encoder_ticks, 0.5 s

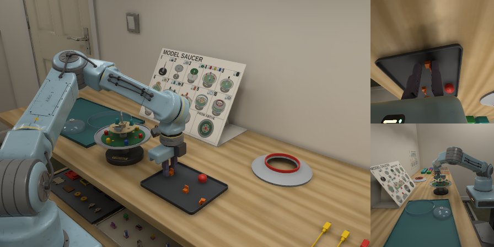R joints -45 68 -85 123 48 89 -12, 473 -53 22, 0 0 -100, 100 2 0, 22. Torso joints 430. Base. Camera -133 -666 552, 67 62 -41, 68 -74 0
1534,2823,1079,3447,2591,3057,1913,22,430,0,0,2048

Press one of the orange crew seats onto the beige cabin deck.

1534,2825,1081,3452,2597,3054,1910,0,430,0,0,2048
